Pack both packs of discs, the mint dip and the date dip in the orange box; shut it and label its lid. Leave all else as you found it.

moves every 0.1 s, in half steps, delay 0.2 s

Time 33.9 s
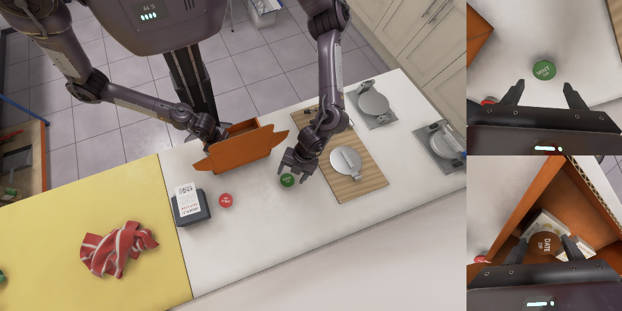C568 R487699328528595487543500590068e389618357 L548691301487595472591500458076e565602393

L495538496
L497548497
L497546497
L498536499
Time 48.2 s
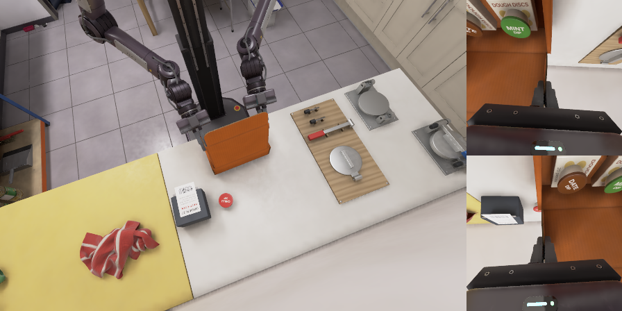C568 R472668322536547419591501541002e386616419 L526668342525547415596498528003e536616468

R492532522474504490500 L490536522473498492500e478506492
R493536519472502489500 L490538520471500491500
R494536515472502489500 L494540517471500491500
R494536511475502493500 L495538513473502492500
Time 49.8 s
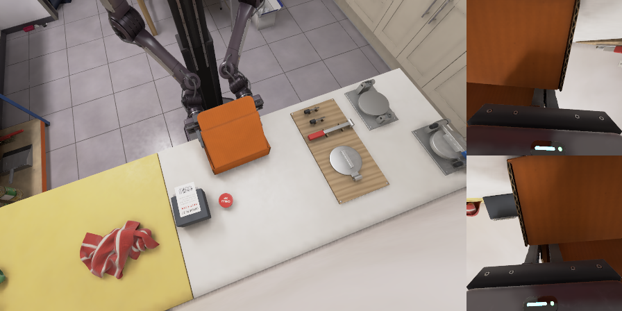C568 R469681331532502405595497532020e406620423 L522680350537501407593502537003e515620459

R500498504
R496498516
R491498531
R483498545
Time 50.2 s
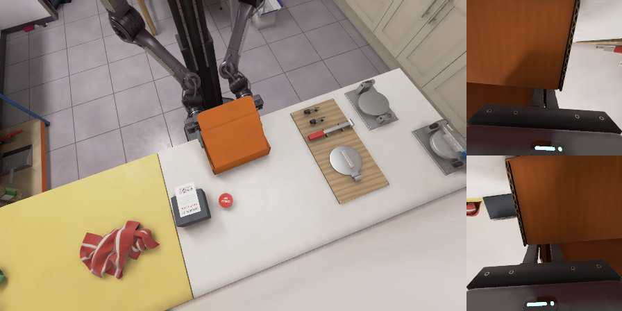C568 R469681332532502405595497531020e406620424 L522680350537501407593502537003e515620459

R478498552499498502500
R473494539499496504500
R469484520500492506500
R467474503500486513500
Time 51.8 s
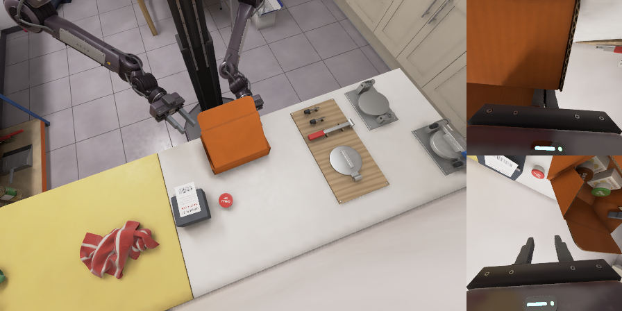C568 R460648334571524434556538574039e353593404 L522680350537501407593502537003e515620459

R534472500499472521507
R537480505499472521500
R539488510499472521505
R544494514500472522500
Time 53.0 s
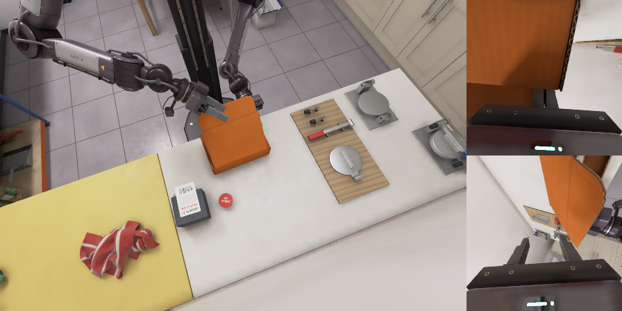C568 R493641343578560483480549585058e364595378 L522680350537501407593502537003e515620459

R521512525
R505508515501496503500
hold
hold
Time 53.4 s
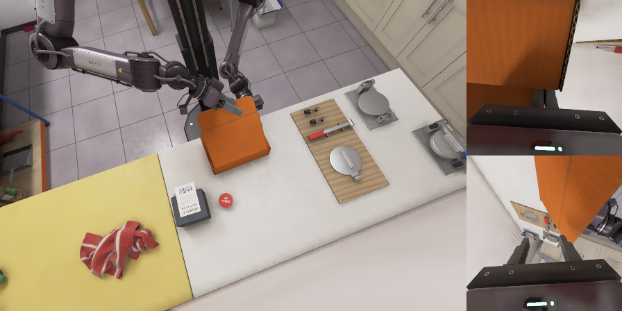C568 R501644349575566491469547583058e375600373 L522680350537501407593502537003e515620459

R502498501
R501500503
R496508509
R494518517500502500500
R491530524
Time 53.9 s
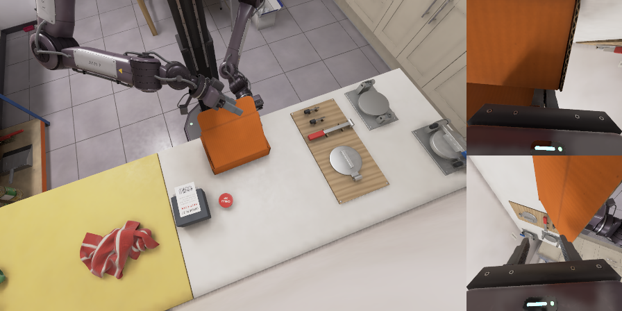C568 R501644349575566492468547582058e375600372 L522680350537501407593502537003e515620459

R490538526
R493546519
R496552509
R501554496
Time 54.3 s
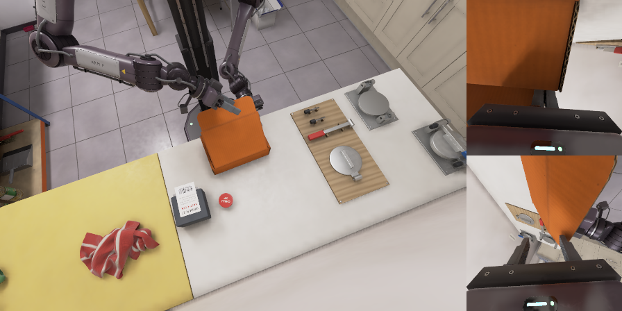C568 R499651353575566492469547583058e373601376 L522681350536501407593502537003e515620459

R506554485
R508548479
R508540479
R506536472
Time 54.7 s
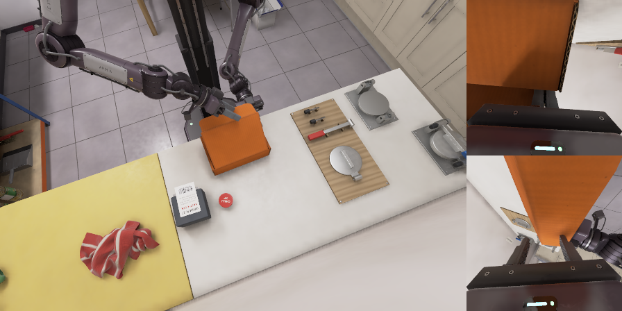C568 R500662353575566493468546583059e375603378 L522681349537502407593502537003e515620458

R512532473
R510516478
R508506478 L498500506499502502500
R506502485
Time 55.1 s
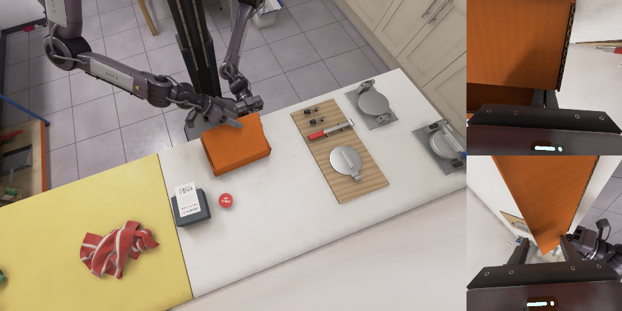C568 R501668349575566493468545583059e378605378 L522681349537502407593501537003e515620458

R504500491 L496500505
R501496503
R497494514
R492484527
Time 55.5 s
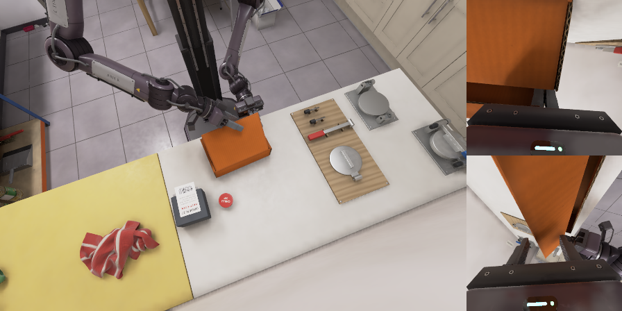C568 R501668347574566493468546583059e380606377 L522681349537502407593501537003e515620458

R487478534
R490476526e480488501
R496478518 L499500504499502502515
R499486508
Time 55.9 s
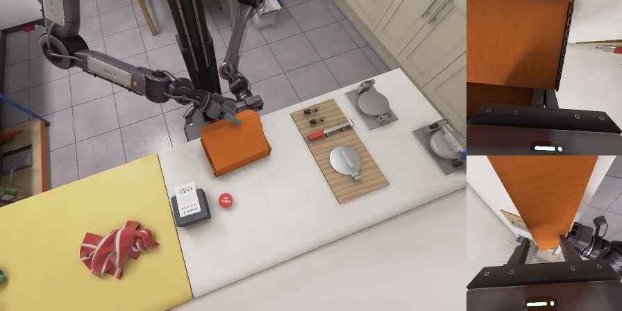C568 R499665353575566492468546583058e376605379 L522681349537502407593501537003e515620458

R500496504
hold
hold
hold
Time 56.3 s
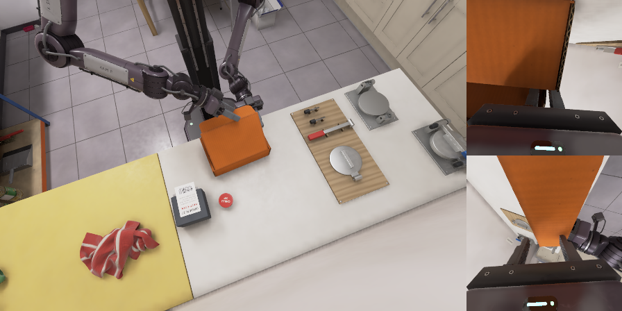C568 R499663354575566491468546583058e374603379 L521681350537502407593502537018e515620458

L498498506
L494498517
L489498534
L480498559
L475498572500502500500
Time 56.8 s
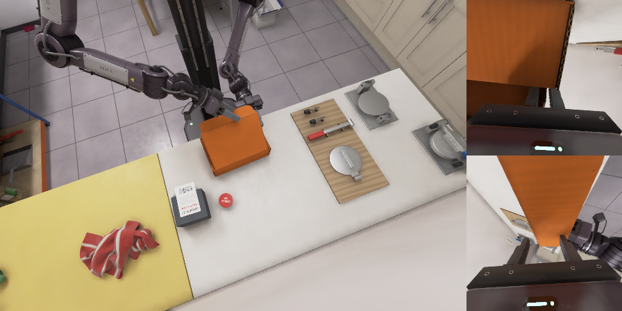C568 R499663354575566492468546583058e374603379 L521681351536502407593502536018e515620460

L486500555500512500500
L505500527503524499500
L515502510507532498500
L520504503509536499500
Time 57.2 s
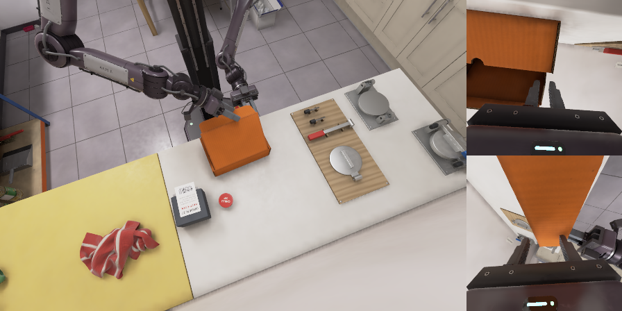C568 R499663354575566491469547583058e374603379 L516681363533503406594502533018e517618469

L519504501507538498500
L516504502506538500500
L516504502506536500500e586472487
L516504502507536498500
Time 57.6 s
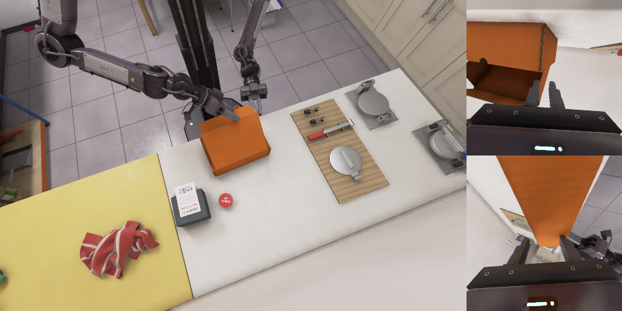C568 R499663354575566492468546583058e374603378 L520682364507508401600500507018e536614473

L517504494505530498500
L515504484504524500500
L509504465
L506506451
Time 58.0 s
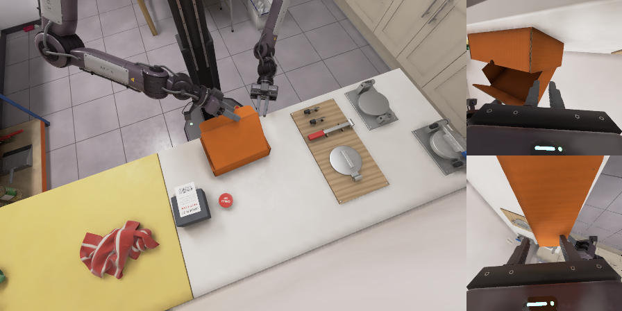C568 R499663354575566491468546583058e374603378 L524683364482513403598500482018e552608470

L500510455500502500500
L499514470
L499518487
L496518499
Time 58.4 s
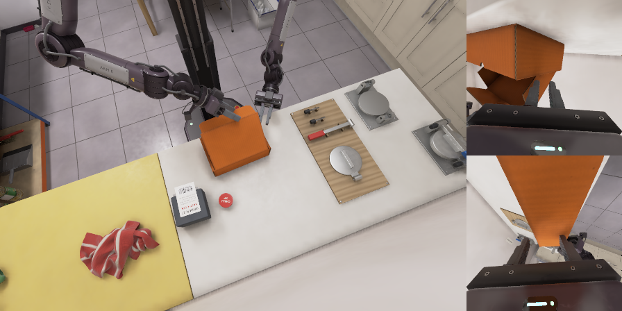C568 R499663354575566492468546583058e374603378 L526684355476514404597500475018e553610463

L497514503
hold
hold
hold
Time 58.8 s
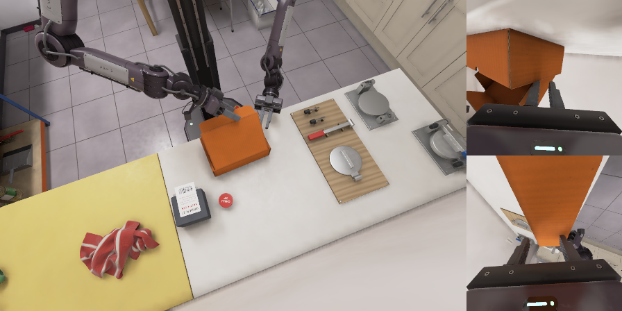C568 R499663354575566491468547583058e374603379 L526686353475512404597500475017e551612461

hold
hold
R499500497
hold
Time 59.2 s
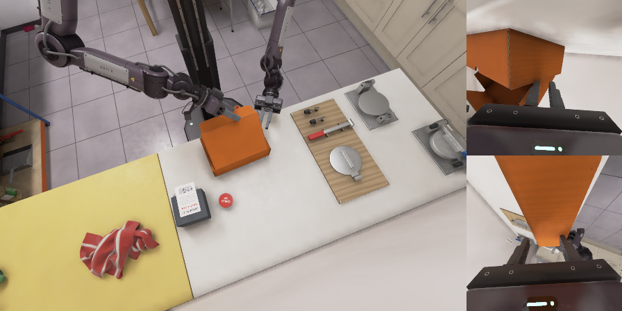C568 R499663354575566492468546583058e374603378 L526686352475511404597500475017e551612460

hold
hold
R500510496498498499500
R501520492
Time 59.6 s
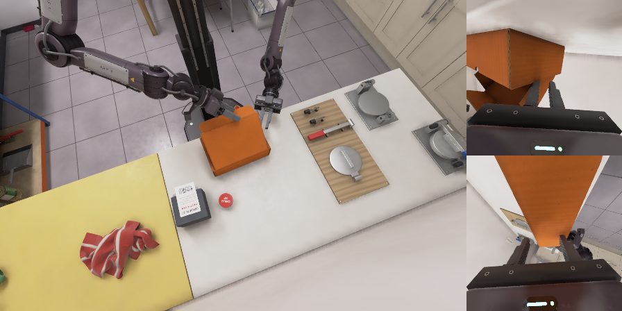C568 R499663354575566492468546583059e374603378 L526686352475511404597500475017e551612460

R501526485502498501500
R504528482504498501500
R505530481507500503500
R504532482509500504500
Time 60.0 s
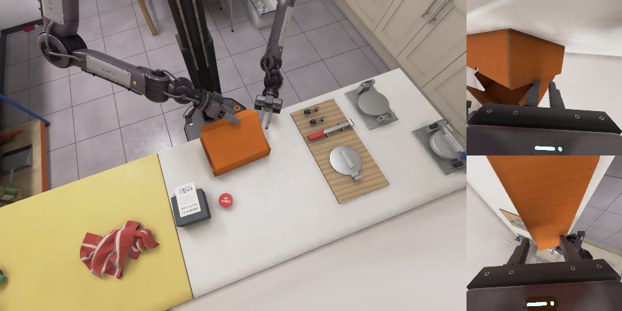C568 R499666352575566493467546582058e376604378 L526686353475511404597500475017e551612460

R506530483512500507500
R506530485514500508500
R502532490513500505500
R499536497511500504500
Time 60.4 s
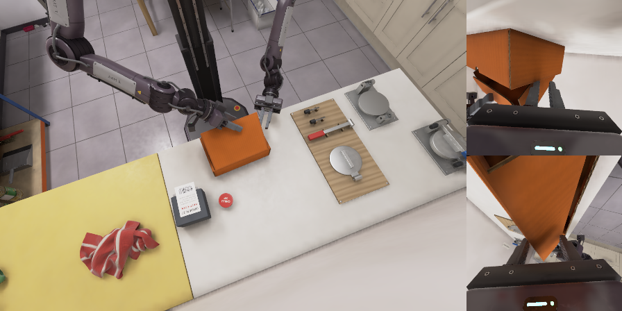C568 R501673349573568499466539586059e382606375 L526686353476511404597500475017e551612460

R497534503
R496530505501502503497
R496520505
hold
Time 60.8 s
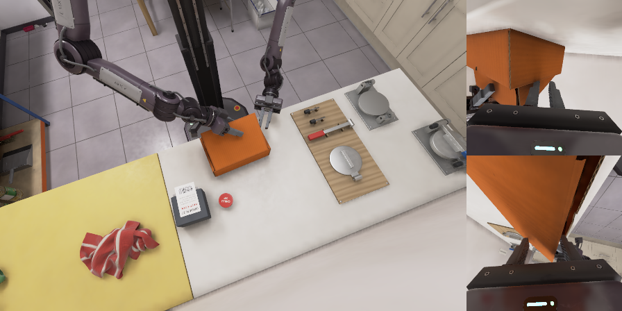C568 R501679348571570504464531588060e386607374 L526686352475511404597500475017e550612460

hold
hold
hold
R490498520501500503503
R484494537
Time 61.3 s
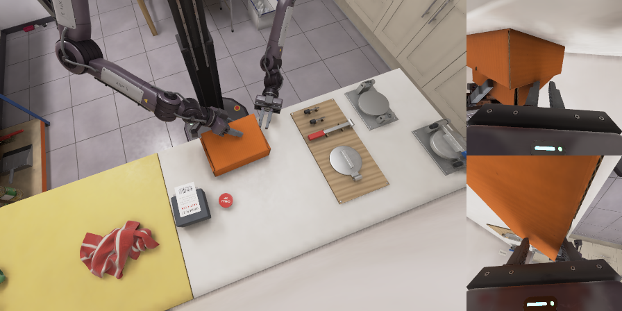C568 R501681349571570503465532588059e386607375 L526686352475511404597500475017e550612460

R481492544
R484496541502498501500
R490506526
R495520513
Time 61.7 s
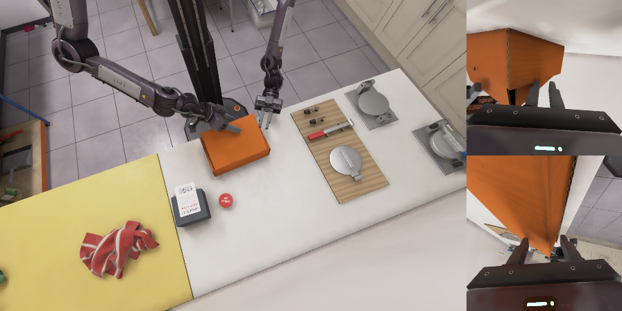C568 R498680354571571503465531588063e382607377 L526686352475511404597501475017e551612460

R499534504
R500540500
R500536500
R499526502
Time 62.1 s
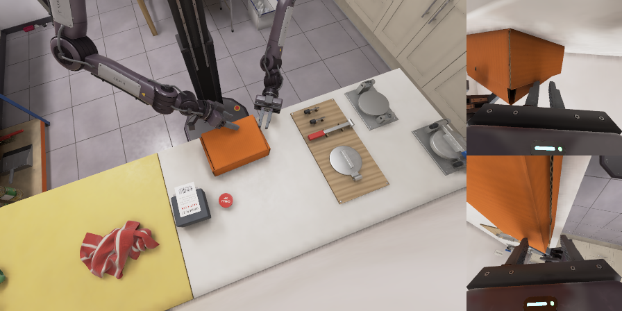C568 R497684357571571504464531588062e382608379 L525686352475512404597500475018e551612460

R499520502
R499518502
hold
R499510502
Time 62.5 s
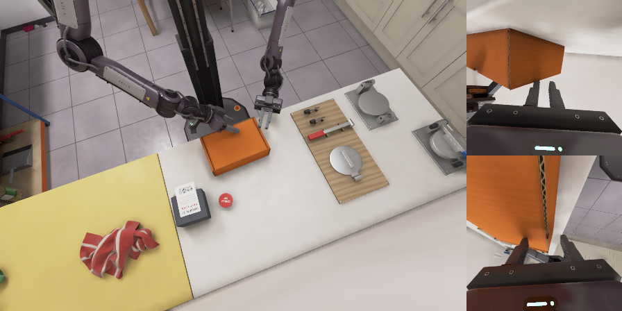C568 R497690357571571504464531588062e384609379 L525686352475512404597500475017e551612460

hold
hold
R499494502 L499498504
R499478502 L500482504
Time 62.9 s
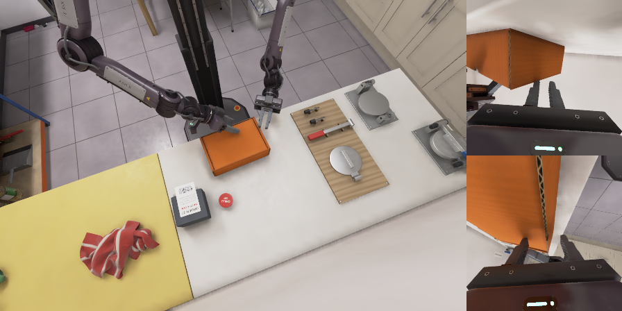C568 R497690357571570503464532588062e384609380 L525686353475512404597500475017e551612460

R500450500 L507464505506506496500
R496432499500502500500 L509456505507512492500
R485434490495504502500 L503466503511520489500
R475442476489508507500 L496482499513526488500
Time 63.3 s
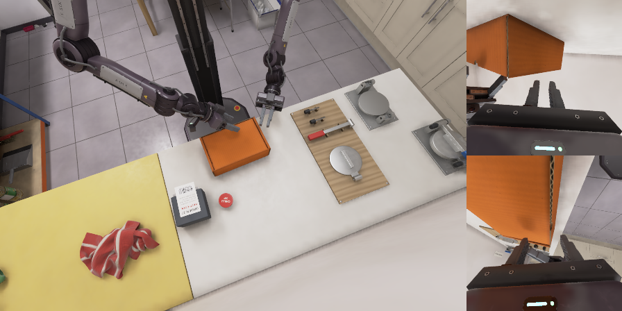C568 R497683357571571504464531588062e382608379 L527681353473516405596499472018e556609463

R460458457481512510500 L494494493516528487500
R449472442477514511500 L491498490516528485500
R441484435476516512500 L489498489516528485500
R437490434474518514493 L489496489518528487500
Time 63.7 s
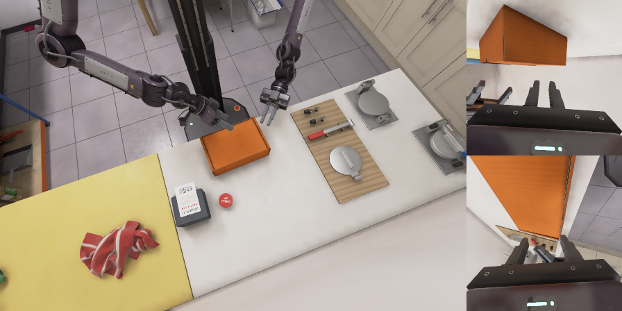C568 R490672350566574491468538587062e374603378 L526678352458529414589494454018e568600461

R432494430474518514500 L492496488518530487500
R429498426474518514482 L490496486516528485500
R429502422474518514500 L491496484516528485500
R427508421474518514476 L491496484518528486500
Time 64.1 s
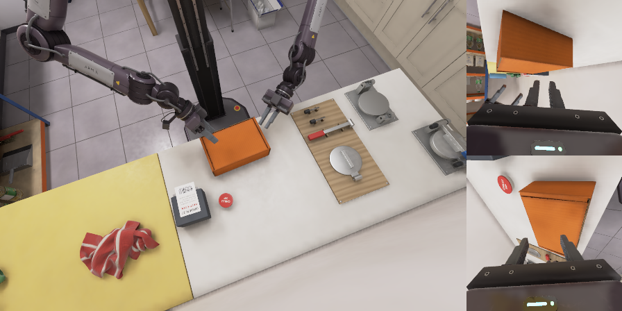C568 R476670334556577468475552582062e367598379 L524678349445544430576493436018e574594453

R428512419474520514500 L490498481518528486500
R430514420474520514497 L489498477518526486500
R433518423474518514500e507502492 L487494467518524486500
R438522427475518514500 L487490461518524486500
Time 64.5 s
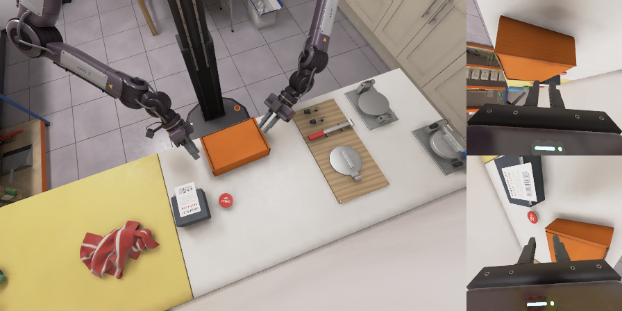C568 R461672316542573446480565573030e363595380 L522677345438559449560495420018e577590442

R451528430477518515500 L489490466513518488500
R463536439481516512500 L493494478509512493500
R481534461487510506500 L496498494
R495526479492504504500 L497496501501502498500
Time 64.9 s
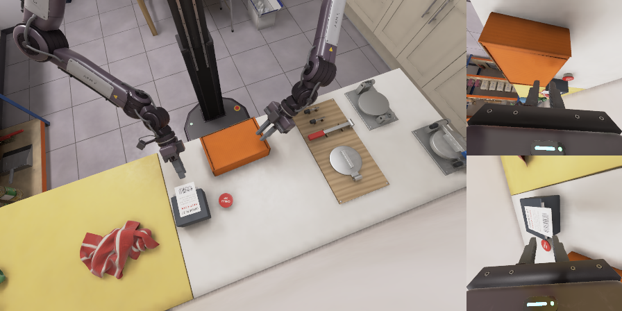C568 R449678299526566429481575563030e366597378 L520676337437570466547499412018e575588426

R500514494
R502504501500500500500
hold
hold
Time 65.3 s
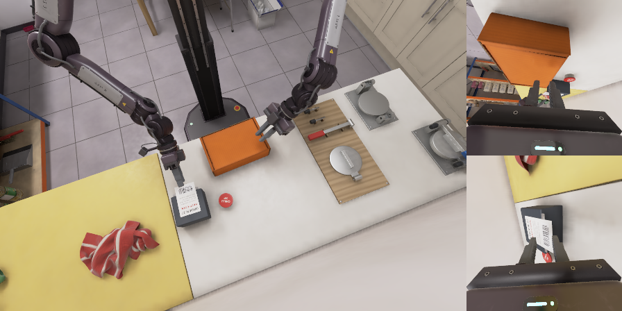C568 R447683294522563425481578560030e371601378 L520675336437571468546500411018e574587423

hold
R499498502
hold
R499496504
hold
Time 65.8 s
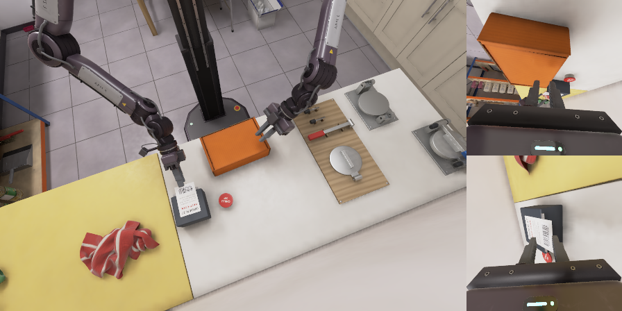C568 R447683294522563426482578560030e371601378 L520676336437571468546500411018e574587423

hold
hold
R501512503
R502524501
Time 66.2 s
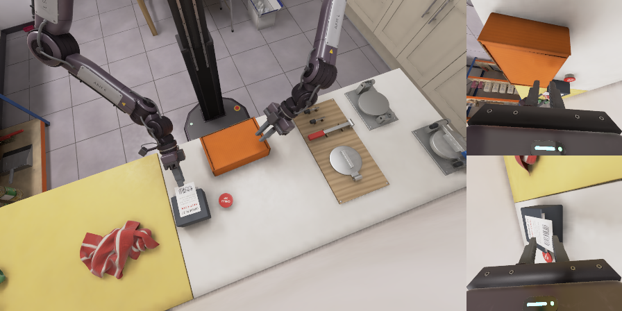C568 R447683294522563426482578560030e371601378 L520676336437571468546500411018e574587423

R501520496
R502510490
R505502487
R503498486
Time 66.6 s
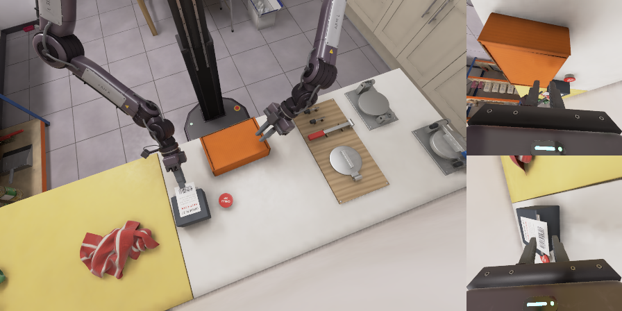C568 R448687294522563426482578560030e374602378 L520676336437571468546500411018e574587423

R503490486
R503482486
R503478486
R503480486
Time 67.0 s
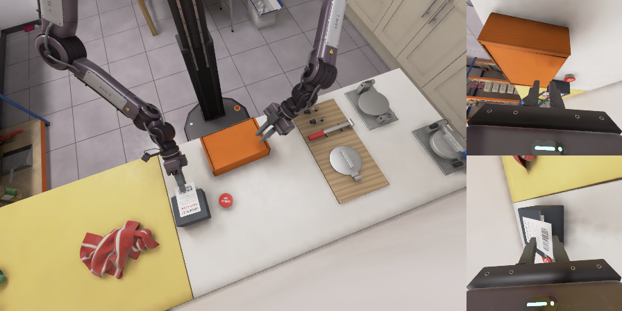C568 R449686290522563426482577561030e375603377 L520676336437571468546500411018e574587423

R503488493
hold
hold
R499498504500500500470
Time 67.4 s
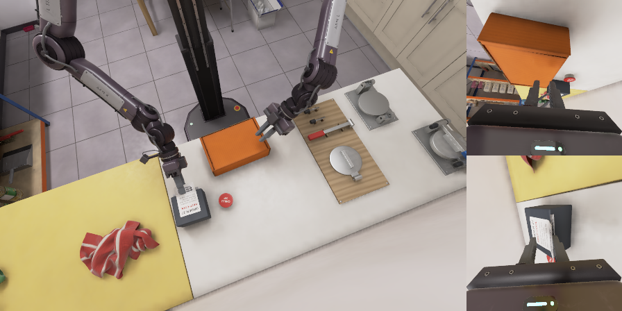C568 R449683288522563426482578560030e375602375 L520676336437571468546500411018e574587423

hold
hold
hold
hold
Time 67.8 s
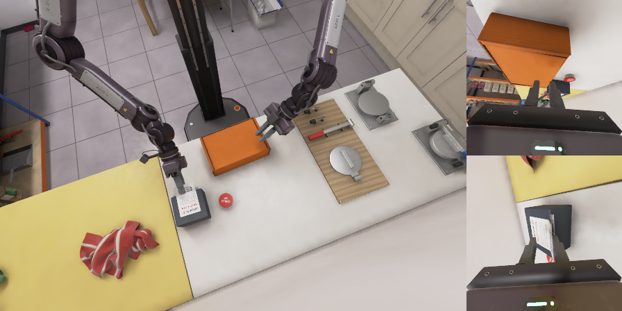C568 R449683288522563426482578560030e375602375 L520676336437571468546500411018e574587423

hold
hold
hold
R503498497
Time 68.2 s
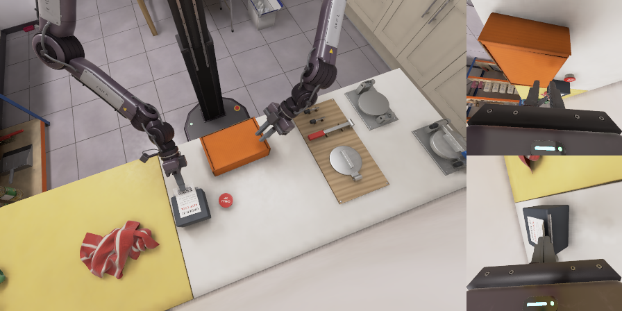C568 R449683289522564426481577561000e375602376 L519675336437571468546500411018e574587423

R501488498
R501474498
R500464496 L500498504
R502458494
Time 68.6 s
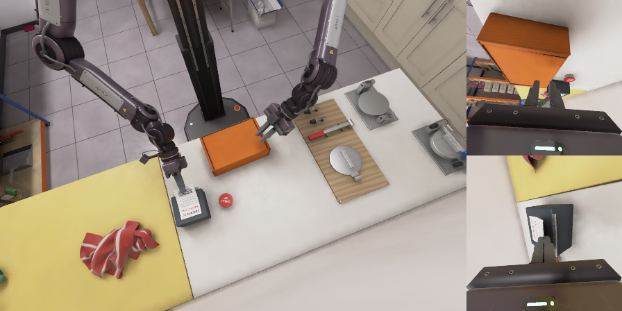C568 R450682287522563426482577561000e375602375 L520676336437571468546500411018e574587423

R502450494
R503442497
R502444505
R506454519
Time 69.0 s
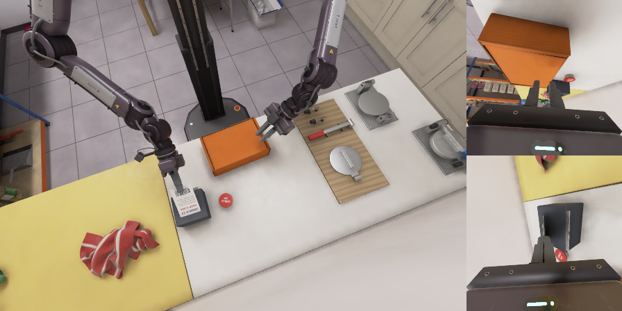C568 R450672286522563426482577561000e371599374 L520676336437571468546500411018e574587423

R520468544502498501500
R538480563504496500500
R554488574506494500500
R565494578507494503500
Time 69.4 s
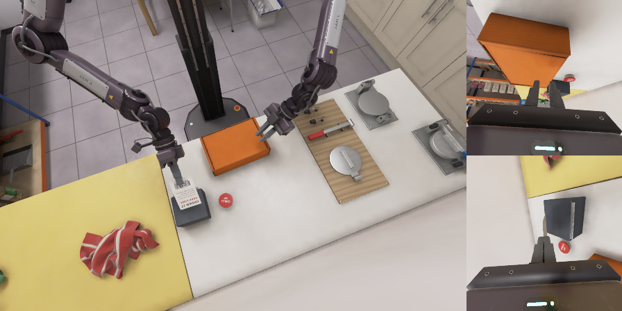C568 R453663292523564427481577561000e367596375 L520676336437571468546500411018e574587423

R569498577507494503500e530520494
R574500577506494502500
R572500574504496501500
R572500576504498501500
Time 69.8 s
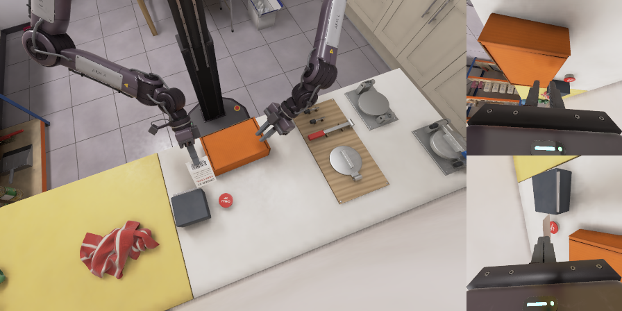C568 R467662309525568432477573564000e371599375 L520676336437571468546500411018e574587423

R572498574502498501500
R573500572502498501500
R566502568
R557502560499498502500
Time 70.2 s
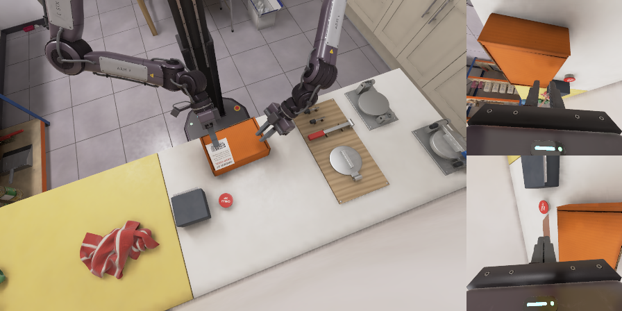C568 R484662325526570434475571566000e382604373 L520676336437571468546500411018e574587423

R541504543
R524506526
R510504514
hold
